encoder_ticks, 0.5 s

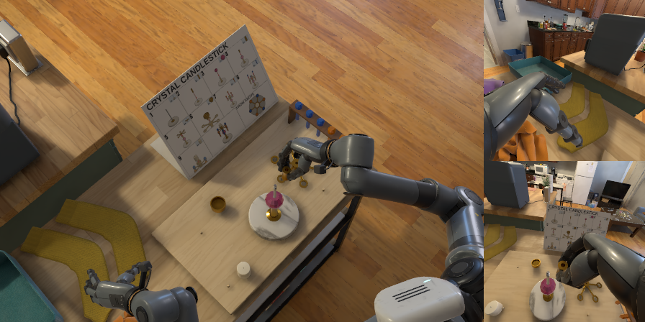R joints 34 45 -23 131 49 -84 68, 540 -73 1086, -1 47 -88, 100 3 0, 13, tips 17 31 124, 25 62 125, 6 60 124, -13 42 59. L joints -5 34 5 129 1 -80 100, 540 421 1017, 67 -19 -71, -27 -96 0, 96, tips 17 13 122, 29 -106 123, 6 -107 125, -18 -107 121. Torso joints 657. Camera 68 270 2229, 43 -20 -88, -48 -88 -4
2436,2563,1785,3537,2601,1096,2826,13,17,31,124,25,62,125,6,60,124,-13,42,59,1994,2433,2108,3514,2057,1143,3190,96,17,13,122,29,-106,123,6,-107,125,-18,-107,121,657

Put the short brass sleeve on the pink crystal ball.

2459,2544,1747,3531,2574,1088,2850,0,18,40,122,24,56,123,6,57,123,-13,42,59,1994,2433,2108,3514,2057,1143,3190,96,17,13,122,29,-106,124,6,-107,125,-18,-107,121,657
